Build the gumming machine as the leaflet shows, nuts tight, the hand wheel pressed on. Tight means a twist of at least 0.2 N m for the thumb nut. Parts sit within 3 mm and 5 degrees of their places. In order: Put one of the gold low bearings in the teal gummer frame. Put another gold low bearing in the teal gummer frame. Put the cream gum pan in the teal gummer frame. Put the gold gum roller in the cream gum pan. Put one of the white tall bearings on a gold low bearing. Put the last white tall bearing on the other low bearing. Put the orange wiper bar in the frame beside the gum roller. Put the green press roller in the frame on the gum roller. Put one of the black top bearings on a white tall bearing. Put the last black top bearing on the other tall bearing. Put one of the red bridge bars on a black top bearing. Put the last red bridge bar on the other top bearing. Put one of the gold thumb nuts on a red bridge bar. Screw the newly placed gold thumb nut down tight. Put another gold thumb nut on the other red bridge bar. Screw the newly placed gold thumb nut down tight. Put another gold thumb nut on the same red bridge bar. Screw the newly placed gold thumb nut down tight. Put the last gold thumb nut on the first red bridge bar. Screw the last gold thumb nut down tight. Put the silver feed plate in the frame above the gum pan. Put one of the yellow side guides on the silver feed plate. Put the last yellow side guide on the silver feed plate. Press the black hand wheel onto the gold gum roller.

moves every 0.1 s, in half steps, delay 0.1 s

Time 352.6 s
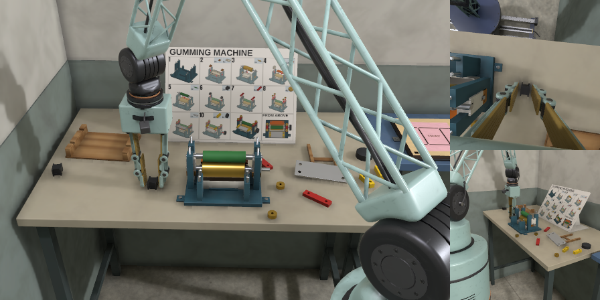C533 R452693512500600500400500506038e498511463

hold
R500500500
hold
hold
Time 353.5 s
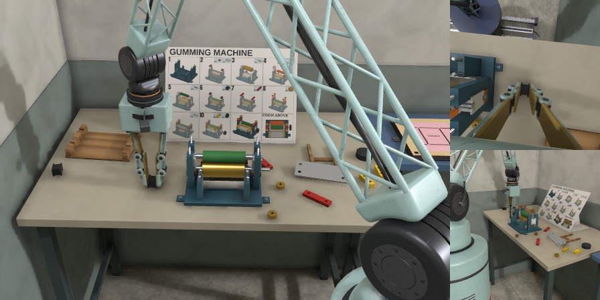C533 R452691512500600500400500506024e498511463

R529418462
R547404446500498498500
R563396445
R571396462496498498500
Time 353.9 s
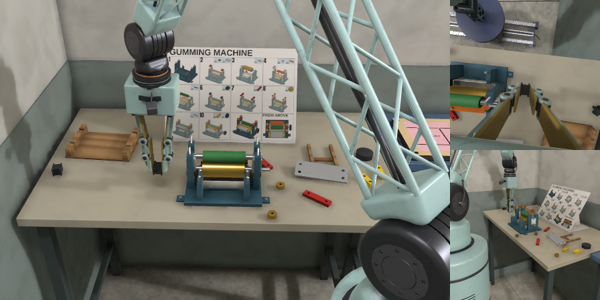C533 R460672503498600502400498505024e508497451

R572400502494496498500
R565408540
R553430567
R540456572
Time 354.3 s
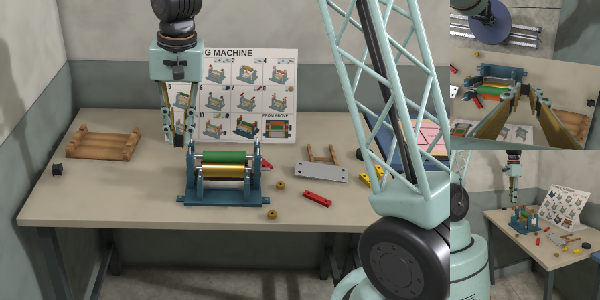C533 R475651506498600500400498503024e526483440

R523498556500498496500
R511534531
R501556514
R500562504
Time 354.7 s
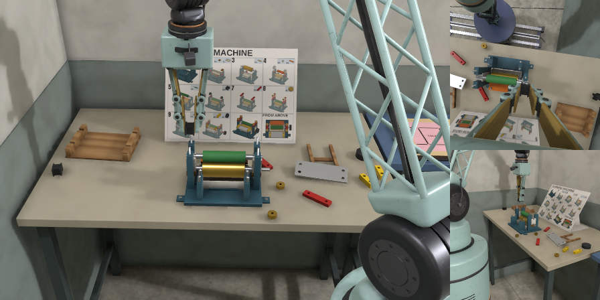C533 R479652516499600499400499502024e529485446

R500548500
R500530500
R500514498
R500510500
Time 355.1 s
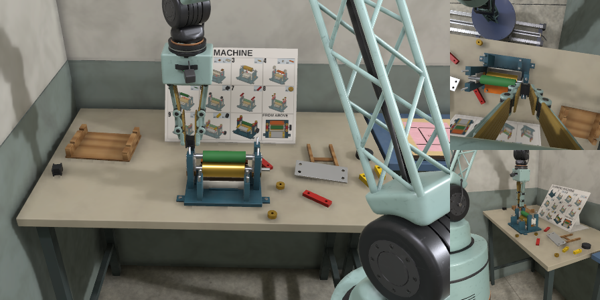C533 R479661516499600500400499502024e525489451

hold
R500502500
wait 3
R500502500
R500504498
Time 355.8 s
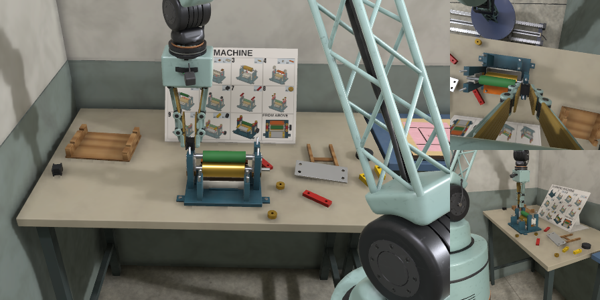C533 R479663516499600500400499502024e524490452

R500506498
R500506500
hold
R500502502
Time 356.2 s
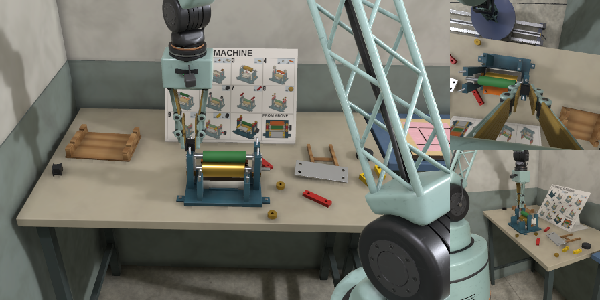C533 R479664516499600500400499502024e524490452

hold
R500502504
R500502502
R500504502
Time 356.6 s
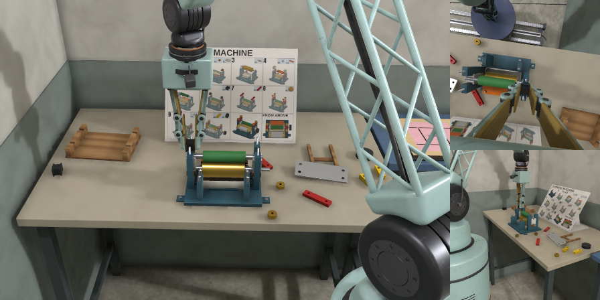C533 R479664516499600499400499502024e524490453

R500504500
hold
hold
hold
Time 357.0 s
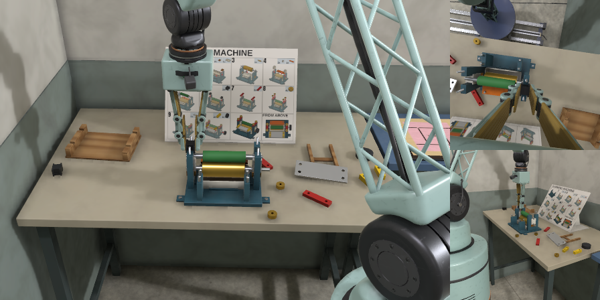C533 R479665516499600500400499502024e524491453

R500504502
R500508502
R500516500
R500522500
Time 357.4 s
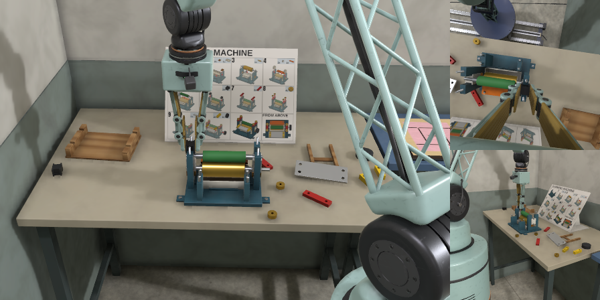C533 R479666516499600500400499502024e523491453

R500520500
R500512500500500500510
R500506500500500500507
hold
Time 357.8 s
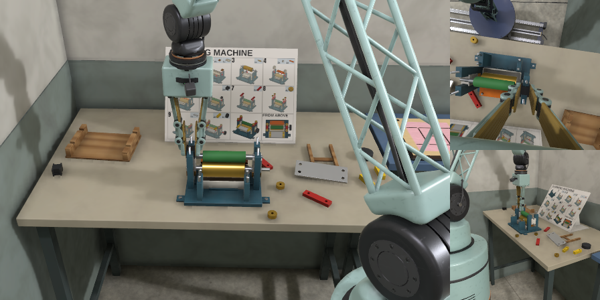C533 R479669516499600500400499502024e522493455

hold
hold
R500494500
R500482500
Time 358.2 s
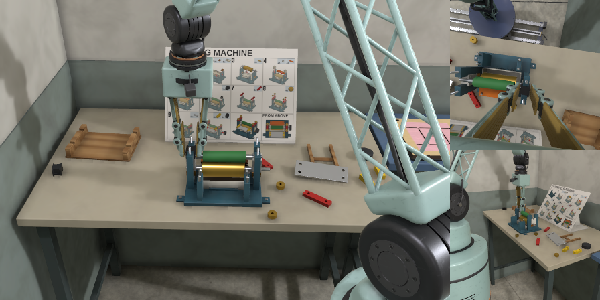C533 R479670516499600500400499502031e522493455

R500460500
R496444502500502500500
R482442502498508500500
R461452505496516500503
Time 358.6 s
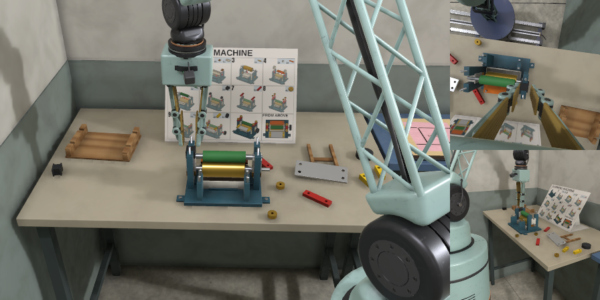C533 R478660516499600500400499503031e525489451

R429474510494528499500
R403490512492540501505
R382502516490546501500
R374502517492550503500
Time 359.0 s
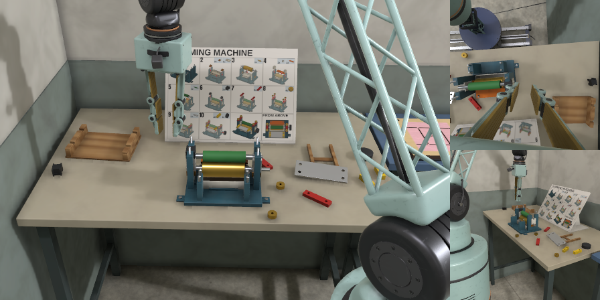C533 R461654518499600496404500528036e519491451

R370504517491552507500
R370504515491552509505
R370502517493552509500
R368504517495552512500
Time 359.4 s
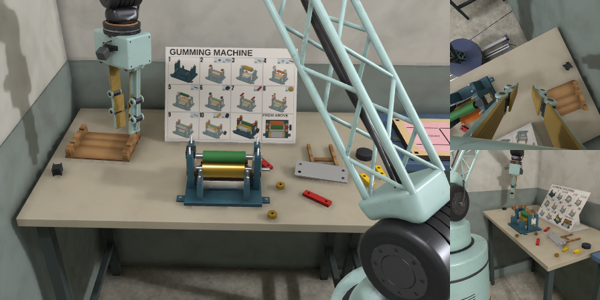C533 R433654522495599491422502562041e505502457

R370506517497552512500
R370514517497552514505
R370536517497552514500
R376560518497550514500
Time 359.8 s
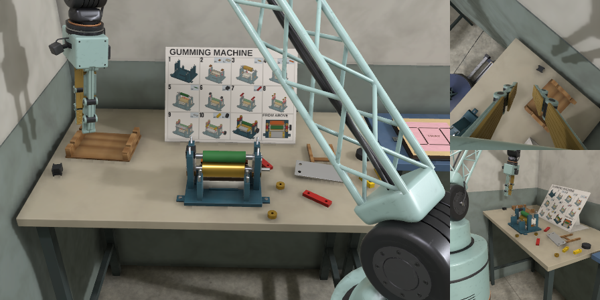C533 R405656526486599491452501588046e492513461

R392582515499542514500
R415592511501534512500
R447588508503522510500
R474574504503512508500
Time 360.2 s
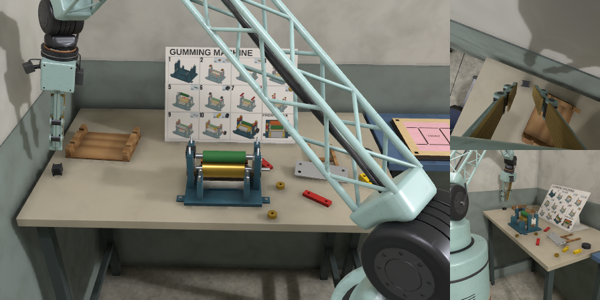C533 R384674529480598494479502598046e478529466

R492544501
R498524500
hold
hold
